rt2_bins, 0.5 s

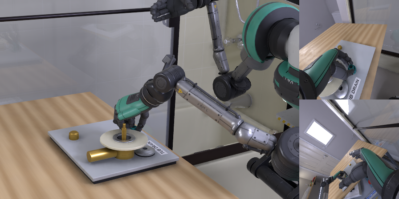R 344 -364 326, 50 86 -13, 85 -51 -11, 96, tips 15 -12 123, 21 106 124, 4 106 125, -13 107 122, -28 104 102. L 561 -86 65, -22 -34 -92, -84 54 0, 12, tips 15 -32 124, 24 -60 125, 6 -59 125, -10 -40 60, -21 -40 55. Camera 968 1064 588, -34 -87 -34, -94 35 4

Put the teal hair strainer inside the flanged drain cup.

0 128 128 128 128 128 128 0 128 128 128 128 128 128 128 128 128 128 128 128 128 128 128 128 128 151 128 128 128 255 128 128 128 128 128 128 128 127 129 128 128 127 127 127 127
